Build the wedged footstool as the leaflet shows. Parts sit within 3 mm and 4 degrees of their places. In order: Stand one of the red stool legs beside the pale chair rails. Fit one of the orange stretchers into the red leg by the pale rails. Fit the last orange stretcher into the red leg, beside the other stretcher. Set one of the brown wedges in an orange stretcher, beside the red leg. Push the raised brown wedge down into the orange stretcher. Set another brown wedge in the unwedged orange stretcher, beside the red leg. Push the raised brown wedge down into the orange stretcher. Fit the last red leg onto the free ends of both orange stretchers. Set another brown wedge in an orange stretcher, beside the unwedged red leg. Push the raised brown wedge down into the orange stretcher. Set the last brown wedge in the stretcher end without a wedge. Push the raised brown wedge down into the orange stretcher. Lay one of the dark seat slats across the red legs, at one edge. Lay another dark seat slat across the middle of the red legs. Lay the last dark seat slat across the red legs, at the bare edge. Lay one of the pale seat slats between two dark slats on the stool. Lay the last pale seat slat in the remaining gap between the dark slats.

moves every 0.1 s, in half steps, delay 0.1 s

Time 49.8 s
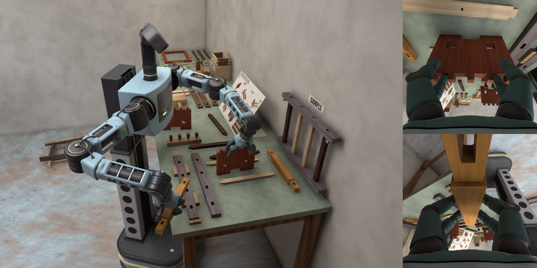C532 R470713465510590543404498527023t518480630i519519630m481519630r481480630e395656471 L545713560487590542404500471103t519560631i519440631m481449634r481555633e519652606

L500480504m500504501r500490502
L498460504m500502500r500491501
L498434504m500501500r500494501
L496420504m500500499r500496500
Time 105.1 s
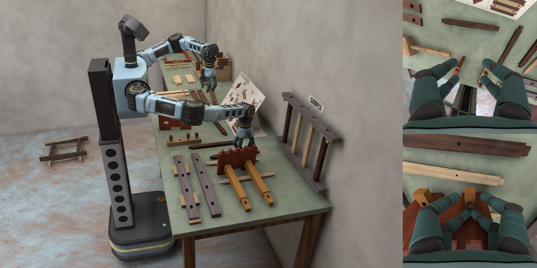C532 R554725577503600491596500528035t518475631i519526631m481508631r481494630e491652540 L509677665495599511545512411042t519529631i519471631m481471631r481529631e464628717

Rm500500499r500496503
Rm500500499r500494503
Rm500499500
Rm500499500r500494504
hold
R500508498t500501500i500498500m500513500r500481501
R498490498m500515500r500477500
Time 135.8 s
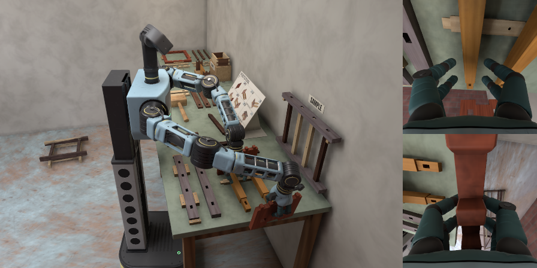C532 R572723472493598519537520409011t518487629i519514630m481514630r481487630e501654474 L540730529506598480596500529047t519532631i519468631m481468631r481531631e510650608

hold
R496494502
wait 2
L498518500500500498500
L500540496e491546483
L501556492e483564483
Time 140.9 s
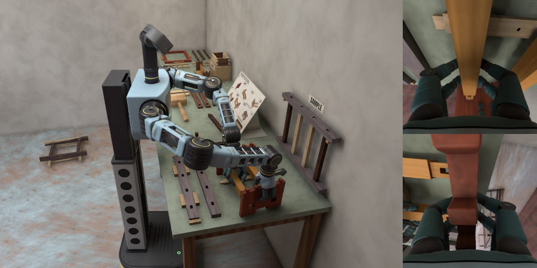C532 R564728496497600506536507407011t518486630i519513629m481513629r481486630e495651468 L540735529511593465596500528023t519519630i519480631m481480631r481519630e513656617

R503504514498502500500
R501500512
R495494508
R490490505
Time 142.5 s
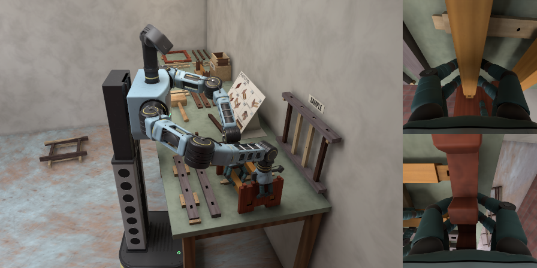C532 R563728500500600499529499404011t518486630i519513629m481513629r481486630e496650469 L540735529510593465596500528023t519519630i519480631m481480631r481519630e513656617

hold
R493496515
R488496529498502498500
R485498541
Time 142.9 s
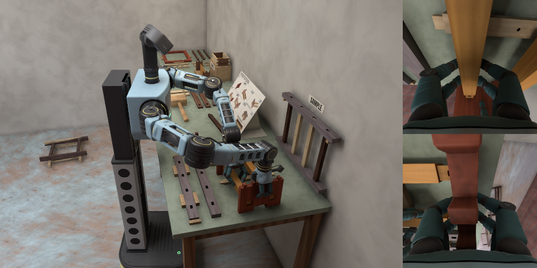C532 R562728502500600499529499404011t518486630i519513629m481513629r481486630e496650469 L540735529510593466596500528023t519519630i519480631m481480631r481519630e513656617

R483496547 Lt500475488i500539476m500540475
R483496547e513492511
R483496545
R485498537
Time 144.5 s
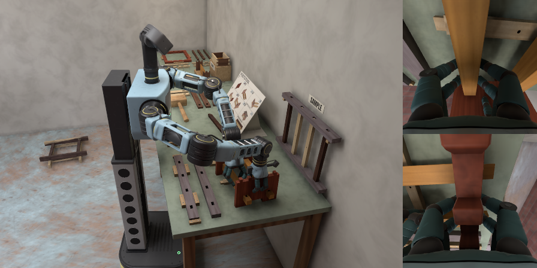C532 R560729511500600499528499404011t518488629i519515630m481515630r481488630e499650471 L540736529510594467596500529023t519518630i519479631m481480631r481519630e513657616

hold
hold
Rt500521489i500467480m500467480r500531480 L498498502t500478490i500533483m500534482r500468483
R496500502t500508496i500486494m500486494r500513494 Lt500491497i500514495m500514495r500487495
R496502502t500499500i500501500m500501500r500499500 Lt500501500i500499500m500499500r500501500
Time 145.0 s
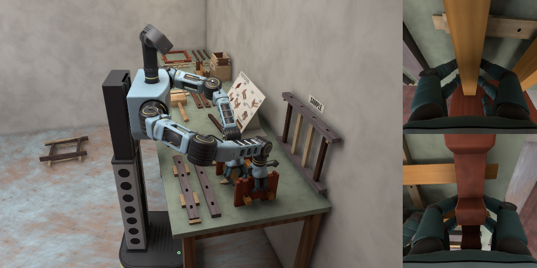C532 R560729511500600500528500404011t518487629i519515630m481515630r481488630e499650471 L540736529510594467596500529023t519519630i519479631m481480631r481519630e513657616

Rt500497500i500503500m500503500r500497500 L498492504t500503500i500497500m500497500r500503500
Rt500496500i500505500m500504500r500496500 L498476504t500505500i500496500m500496500r500505500
R496496500t500492500i500507500m500507500r500491500 L498452506t500514500i500488500m500487500r500513500
R498474502t500492501i500507501m500507501r500492501 L495420514i500488500
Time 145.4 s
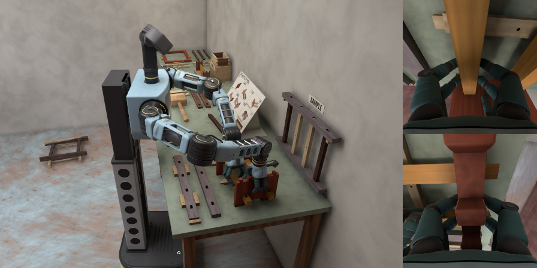C532 R559729511500600500528500404020t518483630i519519630m481519630r481484630e499650471 L540734529510594467596499529032t519523630i519475631m481475631r481524630e513655617

R498446502i500504501m500504501r500494501 L490392525t500508500i500493500m500492499
R498408502 L486366533
R494378502 L487352539
R479360512500504500500r500499500 L497346544
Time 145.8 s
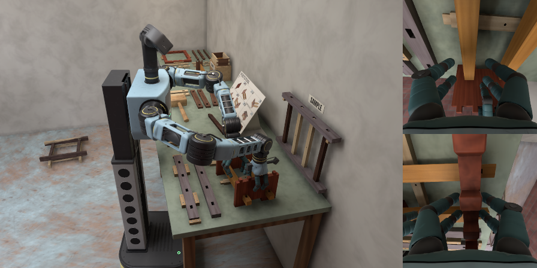C532 R560721511501600500528500404032t518476630i519524631m481524631r481477631e497646469 L539718532511594467596499529051t519534630i519466631m481466631r481534630e515644624

R459356521498510502500 L512348551
R423382542498522504500 L539366567t500500501m500500501r500500501
R392412560498532506500e471466480 L564388584
R367446575498540506500e473476482 L581408593
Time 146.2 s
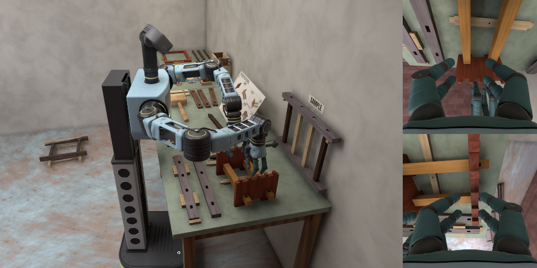C532 R553700515500600500522500402032t518476631i519524631m481524631r481476631e493640466 L542696540511594467596499529051t519534631i519466631m481465631r481534631e515635633

R356468584501544508500e479482487 L583424592
R352484589501546508500e487486493 L570440577
R350494591501548508500 L552456560
R352498597501550508500 L531472538
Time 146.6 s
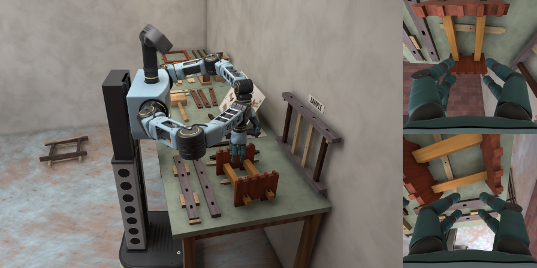C532 R532695527498600500499500400032t518476631i519524631m481524631r481476631e490637464 L554684553510594467596500528051t519534631i519466631m481465631r481534631e515633641

R357500602501550510500
R363500612503552510500 L505494510
R372500621503554510500e563466568
R383502631505558508500
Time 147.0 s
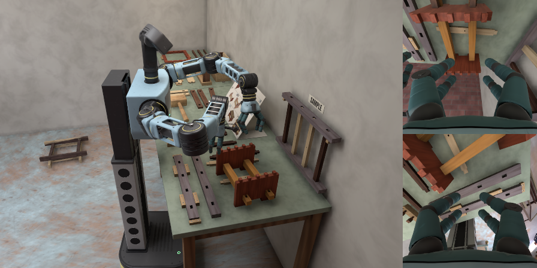C532 R511695543495600501473500404032t518476631i519524631m481524631r481476631e496634470 L557682557510594467596500529051t519534631i519466631m481465631r481534631e514632642

R396504640505560508500 L498498502
R412512651507560508500
R431520657507560510500
R451530664507560508500e564488664
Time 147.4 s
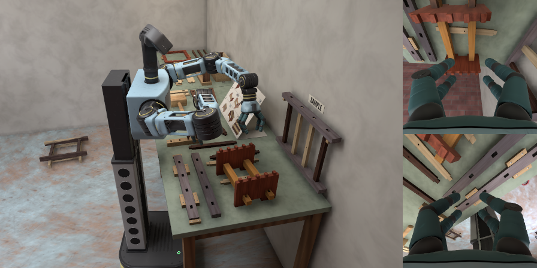C532 R495696567493600505442500419032t518476631i519524631m481524631r481476631e508628490 L557682557510594467596499529051t519534631i519466631m481465631r481534631e514632642

R466538667509558507500e548498667
R482544668508558505500
R492550667508556505500
R500554666508556503500
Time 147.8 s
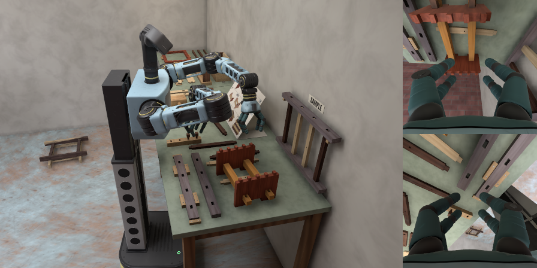C532 R491702592492599510420499440032t518476631i519524631m481524631r481476631e515628516 L557682557510594467596499529051t519534631i519466631m481465631r481534631e514632642

R506556666510554503500
R507558662510554501500
R509564652510550501500
R507576624508542501500
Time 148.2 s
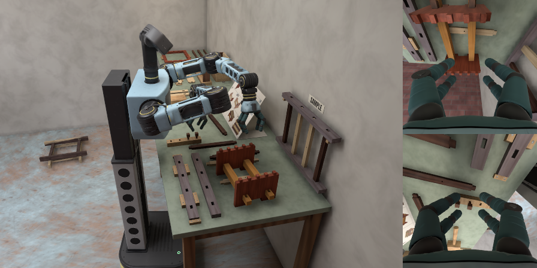C532 R493711617493599515407499464032t518476631i519524631m481524631r481476631e514635538 L557682557510594467596500529051t519534631i519466631m481465631r481534631e514632642

R504586592506530502500
R502584556506518500500
R500574528
R499552510e497536514
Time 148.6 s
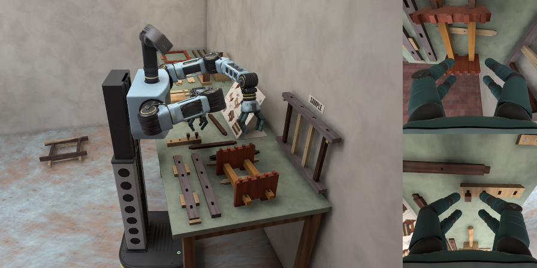C532 R494722629495598517403499476032t518476631i519524631m481524631r481476631e511643549 L557682557510594467596499529051t519534631i519466631m481465631r481534631e514632642

Re500524504
R498512500502502500500
hold
hold
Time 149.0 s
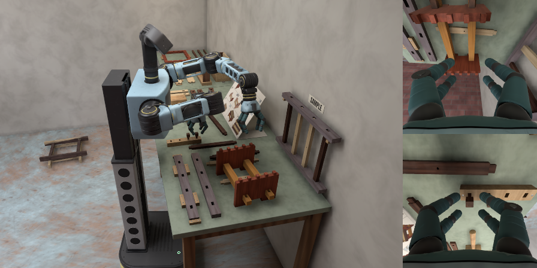C532 R494728629495598519403500478032t518476631i519524631m481524631r481476631e511645550 L557682557510594467596499529051t519534631i519466631m481465631r481534631e514632642

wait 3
R498500498 L498500496
R500500496 L498500494
hold
R500500496
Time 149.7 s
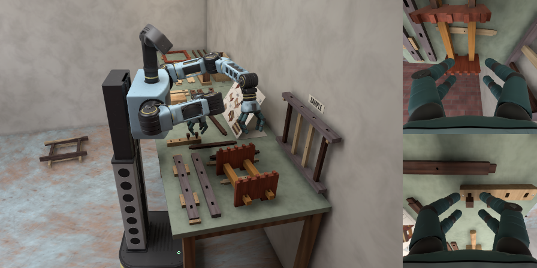C532 R494728629495598519402499478032t518476631i519524631m481524631r481476631e511645549 L557682557510594467596499529051t519534631i519466631m481465631r481534631e515632642

R498500496
hold
hold
R498514498500500498500e502520498
R498530498498502498500e502540500 Le500502500
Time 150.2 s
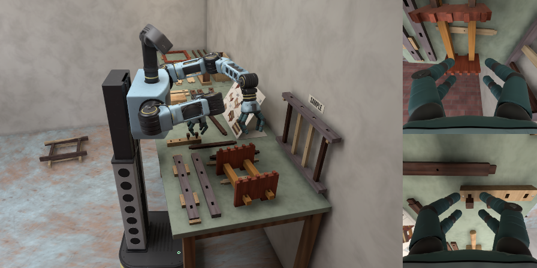C532 R494728629495598519402500478032t518476631i519524631m481524631r481476631e511646549 L557682556510594467596499529051t519534631i519466631m481465631r481534631e515632642

R498542498e500558500
R498544498500502498500e500560496
R498532498500502498500e500544496
R498518498
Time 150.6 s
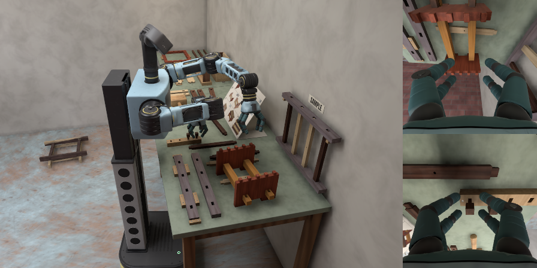C532 R494735629496598518402500479032t518476631i519524631m481524631r481476631e511654549 L557682556510594467596499529051t519534631i519466631m481465631r481534631e515632642

hold
hold
hold
Rt500490500i500510500m500492500r500508500
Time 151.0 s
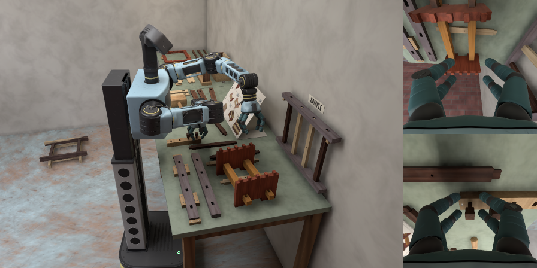C532 R494735629497598518402501479032t518476631i519524631m481524631r481476631e511655549 L557682556510594467596499529051t519534631i519466631m481465631r481534631e515632642

Rm500485496r500516495
Rm500483494r500517494
Rm500483493r500516493
Rm500484493r500516493
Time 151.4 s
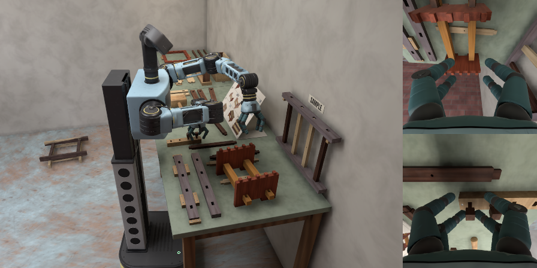C532 R494735629497598518402501479051t518466631i519534631m481515629r481486629e511655549 L557682556510594467596499529051t519534631i519466631m481465631r481534631e515632641

Rm500484493
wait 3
R498478498
R498452498
R499414492
R501386480
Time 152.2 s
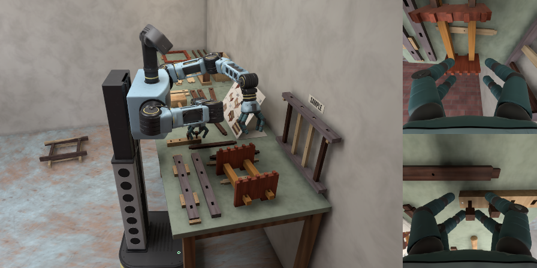C532 R494732629497598518402501479051t518466631i519534631m481515629r481486629e512652548 L557682556510594467596499529051t519534631i519466631m481465631r481534631e515632642

R504372450
R508372417500498500500
R510378389502498500500
R513384373
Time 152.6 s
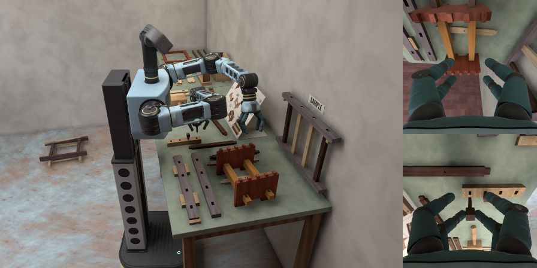C532 R495713621497598519402501479051t518466631i519534631m481515629r481486629e516642536 L557682557511594467596499529051t519534631i519466631m481465631r481534631e515632642

R513386365500496502500
R512388361500496502500
R514390361
R514394359
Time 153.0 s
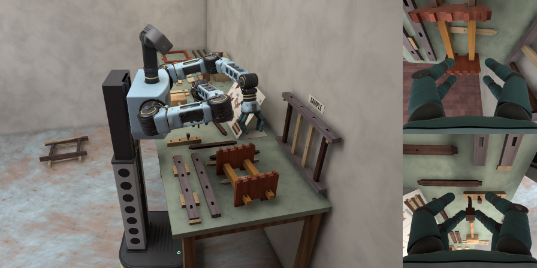C532 R497695601496598521403501478051t518466631i519534631m481515629r481486629e516634513 L557682556511594467596499529051t519534631i519466631m481465631r481534631e515632642

R518400356500498500500
R522406354
R530416350500496502500
R535428345
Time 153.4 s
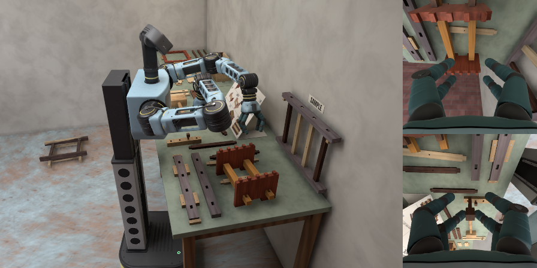C532 R501680579497598522403502477051t518466631i519534631m481515629r481486629e509632489 L557682556511594467596499529051t519534631i519466631m481465631r481534631e515632642

R545446342498496502500
R553462342498496502500
R563478341
R571490343500496502500e399534409
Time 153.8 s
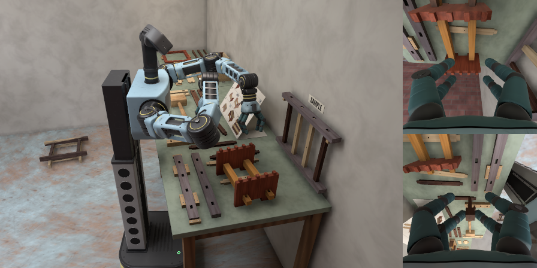C532 R509671552495597523403501475051t518466631i519534631m481515629r481486629e494636468 L557682556511594467596499529051t519534631i519466631m481465631r481534631e515632642

R577496344
R584500348
R590500349500498500500
R596504353
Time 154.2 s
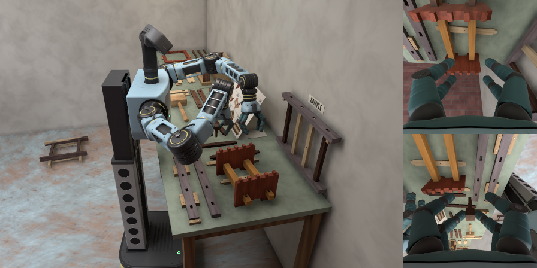C532 R520670532494597524404501474051t518466631i519534631m481515629r481486629e481641458 L557682556511594467596499529051t519534631i519466631m481465631r481534631e515632642

R598512357500498500500
R600526361498498500500
R595550371498498500500
R588578382498498500500
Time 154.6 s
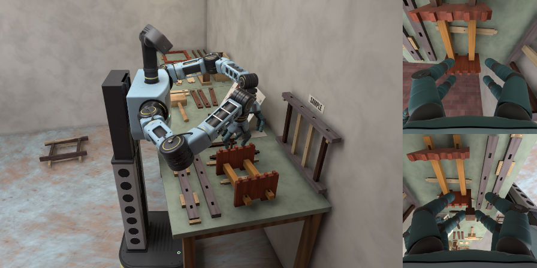C532 R536672510493597525404500472051t518466631i519534631m481515629r481486629e479644457 L557682556511594467596499529051t519534631i519466631m481465631r481534631e515632642

R575610400
R561636422
R545654451498500498500e512530503
R528662476
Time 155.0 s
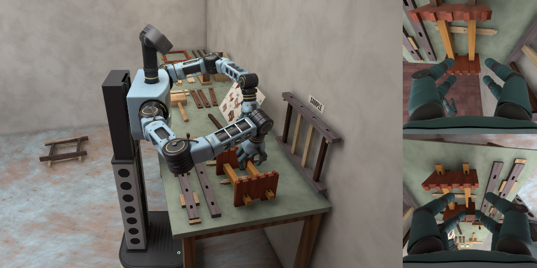C532 R548688495492597525404500471051t518466631i519534631m481515629r481486629e480648457 L557682556511594467596499529051t519534631i519466631m481465631r481534631e515632642

R510654503
R498636522
R492608527
R492582523
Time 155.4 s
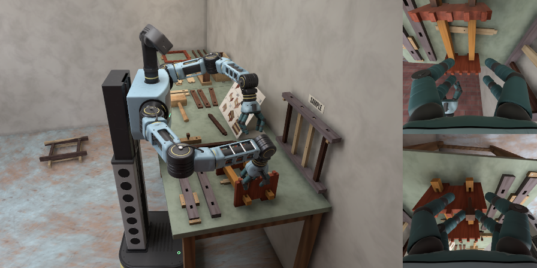C532 R550711495492597525404500471051t518466631i519534631m481515629r481486629e482653458 L557682556510594467596499529051t519534631i519466631m481465631r481534631e515632642

R493550513
hold
hold
R496502502
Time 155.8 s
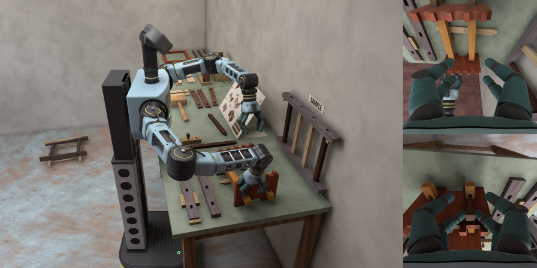C532 R550720497493597524404500471051t518466631i519534631m481515629r481486629e482655458 L557682556510594467596499529051t519534631i519466631m481465631r481534631e515632642

hold
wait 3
R498498504
hold
hold
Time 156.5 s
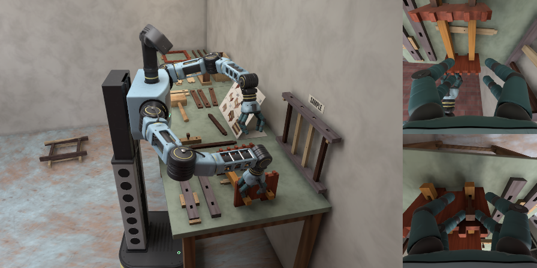C532 R550720497493597524404500471051t518466631i519534631m481515629r481486629e482655458 L557682556510594467596499529051t519534631i519466631m481465631r481534631e515632642

R498498504
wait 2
R498504502502498502500
R498508502
R498514502504498504500
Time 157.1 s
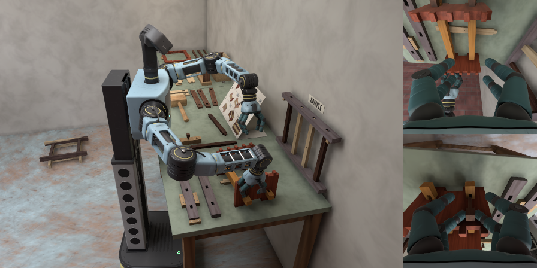C532 R550720497492597525404500471051t518466631i519534631m481515629r481486629e482655459 L557682556510594467596499529051t519534631i519466631m481465631r481534631e515632642

R498516502
R496520504
R496520504
R496516504
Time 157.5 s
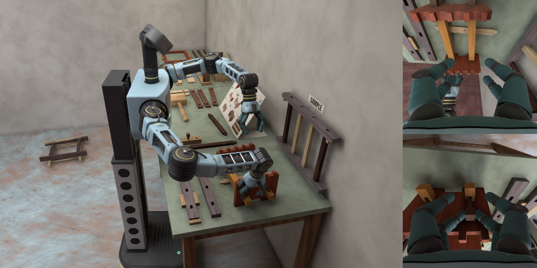C532 R550723497491596526404499470051t518466631i519534631m481515629r481486629e483656459 L557682556510594467596499529051t519534631i519466631m481465631r481534631e515632642

hold
hold
R498500502
hold
hold
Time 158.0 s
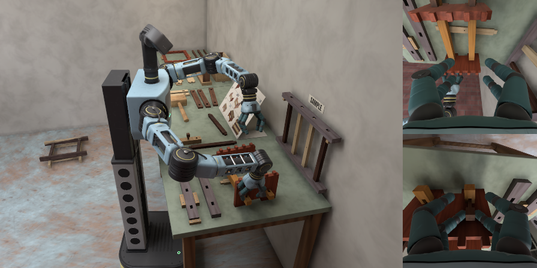C532 R550725497491596526404499470051t518466631i519534631m481515629r481486629e483656459 L557682556510594467596499529051t519534631i519466631m481465631r481534631e515632642

R498500502t500505500i500495500m500504502r500495502
hold
Ri500495500
R498494502t500504500i500495500
R498484500496500498500t500504500i500495500
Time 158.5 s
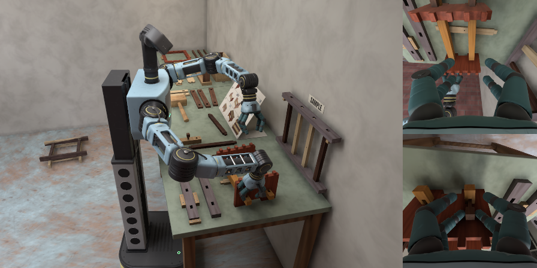C532 R550725497491596526404499470042t518471631i519529631m481518631r481482630e483656459 L557682556510594467596499529051t519534631i519466631m481465631r481534631e515632642

R498472498494500496500t500502500i500495499m500501499r500498499
R498466498492500495500t500502500i500498500m500507500r500493500
R498466498492500495500
R498474498
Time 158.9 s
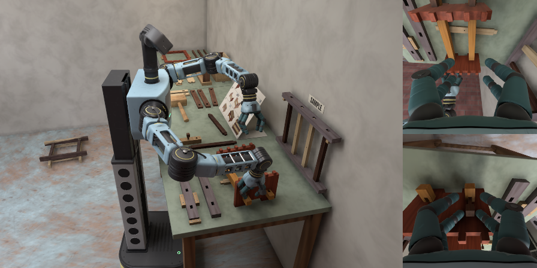C532 R550721497493597523404500470034t518475631i519525631m481523631r481477630e482655459 L557682556510594467596499529051t519534631i519466631m481465631r481534631e515632642

Rm500502500
hold
hold
hold
